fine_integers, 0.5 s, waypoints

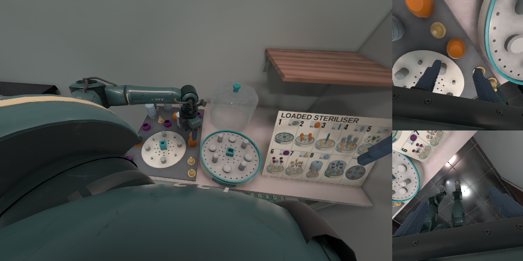R 404 -213 357, 0 0 -100, 0 -100 0, 110. L 402 309 114, -2 -1 -100, -36 -93 1, 60. Base. Head 36 49. Camera 92 46 596, 53 39 -75, 59 -80 0
40425,-21343,35739,-31407,7,12,11000,40204,30886,11445,30800,-5664,-240,5954,0,0,0,6356,8495

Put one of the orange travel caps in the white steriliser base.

40414,-21337,35736,-31407,1,11,11000,41840,31045,8615,30803,-5657,-55,5954,1,0,0,6353,8493
